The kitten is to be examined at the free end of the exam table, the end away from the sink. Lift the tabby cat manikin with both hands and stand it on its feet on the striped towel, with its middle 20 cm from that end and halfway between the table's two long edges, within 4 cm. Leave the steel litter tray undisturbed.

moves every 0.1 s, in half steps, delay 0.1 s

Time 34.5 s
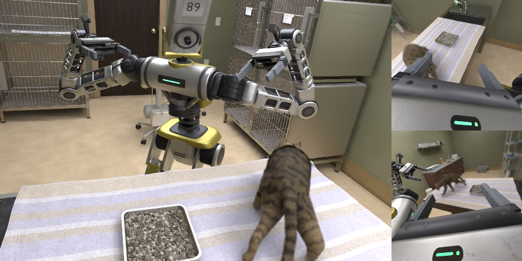C525 R440551490570507429429498430110e372605560 L548557469439550438442525578110e614592519

hold
R508506488 L503504490
R520518470 L509508471503498500500
R537532453500498500500 L516512450506494500500
R552542439500496500500 L520514433510490498500
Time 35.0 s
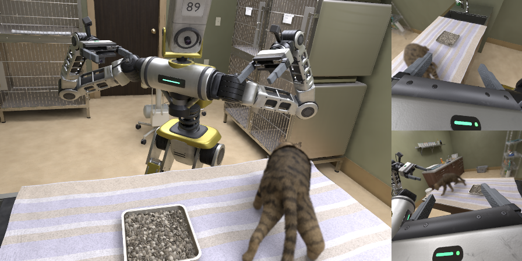C525 R443553486570507429429498430110e372605559 L549558465440551438442524577110e614592519

R561548434502496501500 L525516424513486498500
R566552435 L528516421514482496500
R570554442503498500500 L527516425517480496500
R574556447501498498497 L524516431520480496500
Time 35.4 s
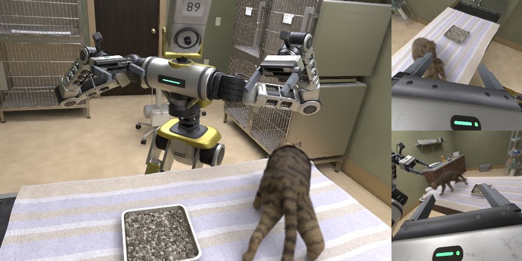C525 R458565471572508431431498427110e377610542 L555562447449560438433517572110e615584515

R575558451500498500500 L523514436520478496500
R577558455502496501500 L524514441518478494500
R581556461 L521514444518480494500e497472451
R584556463503498500500 L518514447520480496500
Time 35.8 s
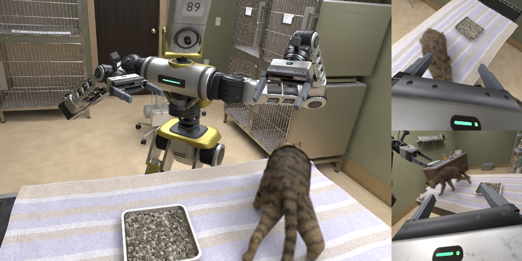C525 R475577461574509433433498426107e388619528 L560565434461570441423510563110e616577506

R585554465 L517516452520478496500
R585554467500496500500 L516516456518478494500
R588552470502496501500 L515518458517480496500
R588550470503496500500 L515520458518480497500
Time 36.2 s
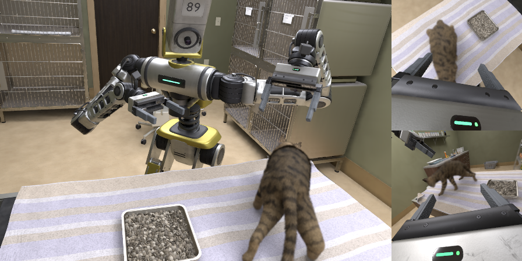C525 R491588455575509435435499424107e400626522 L563568425471579445415505552110e614573497

R590548471 L515520460520478496500
R590544471500498500500 L513522463520478496500
R584538472502498501500 L509520468517482496500
R575534474502498501500 L506518474514484496500
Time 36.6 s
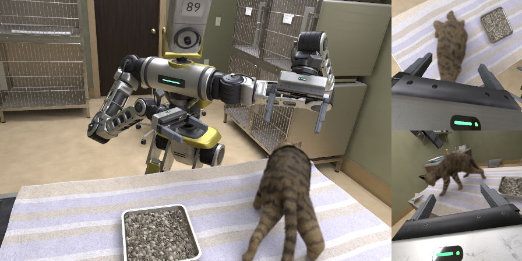C525 R513599447577510437436500423107e421633515 L567573416482587455407501538110e610573483

R557526480500498500500 L506516481511486496500
R540518484500498500500 L504512485510490498500
R525510489 L502506491
L500502497501498498500
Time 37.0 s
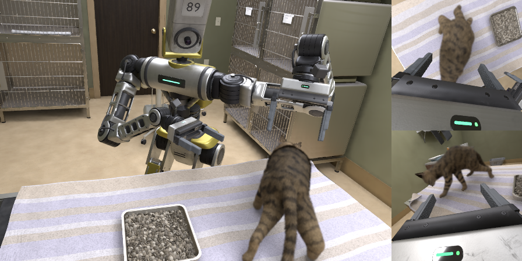C525 R522603444578510438437500422107e428634513 L567576413486590460405500531110e608574478

hold
L499500502500500500500
hold
L500512494
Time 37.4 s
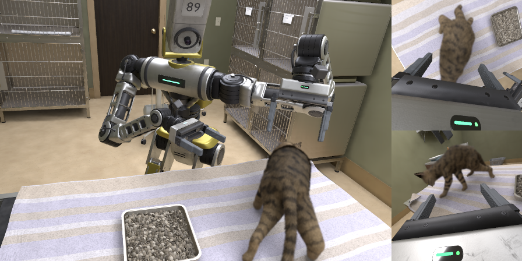C525 R523603444578510438437500422107e429634513 L567576412487591460405500530110e608574477

L498528487
L496544483
L494552479
L494556476
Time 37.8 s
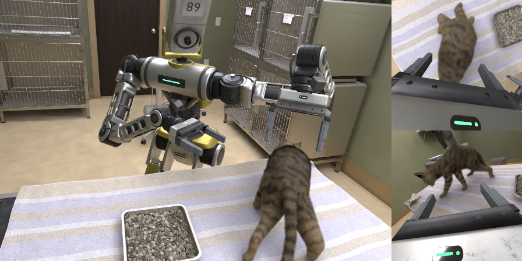C525 R523603444578510438437500422107e429634513 L567584409487591460405500530110e609573481

L492556475
L493552478
L494544482
L495536485
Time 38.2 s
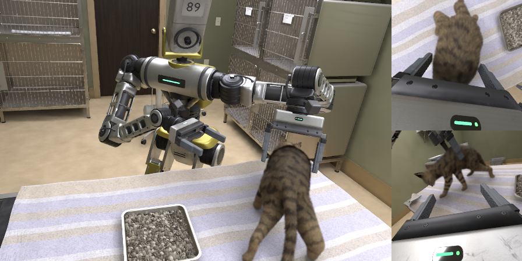C525 R523603444578510438437500422107e429634513 L565594405487591460405500530110e610573482

L498528487
L498518490
L500510494
L498506499
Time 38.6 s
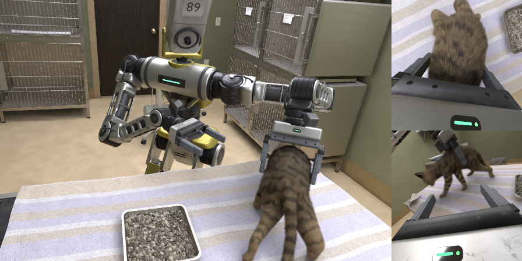C525 R523603444578510438437500422107e429634513 L565600402487591460405500531110e609573481

hold
hold
L500500500500500500460
L500500500500500500460
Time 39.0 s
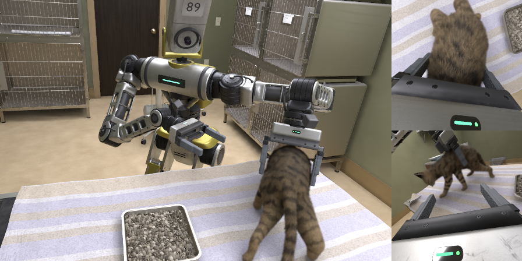C525 R523603444578510438437500422107e429634513 L565600402487591460405500531110e609573482

L500500500500500500460
L498500499500500500490
L498500499500500500490
L498500499500500500490
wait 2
L498500499500496500500
L498500499500490500500
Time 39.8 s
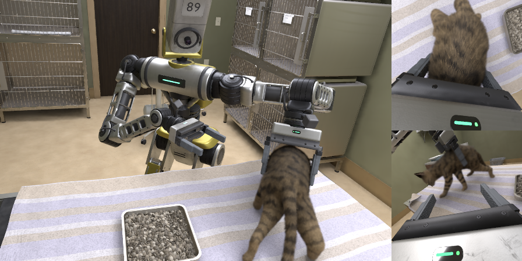C525 R523603444578510438437500422107e429634513 L565600402488591460405500530102e609573481

R500500500 L497500497500484500500
L498500496500476500500
L501500496500470500500
L500500494500468500500
